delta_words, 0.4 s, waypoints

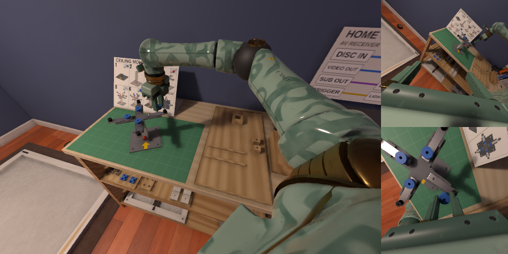R -135 337 498, -9 99 12, 45 -6 89, 25. L -421 216 -150, 1 49 87, 93 -32 17, 110. Base. Head -40 43. Camera 533, 0 68 74, 100 0 0

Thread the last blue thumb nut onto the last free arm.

R left 54 down 12 away 5 tipnear 6 ccw 14 tipright 6 close 25 L right 0 tipaway 0 B500500500
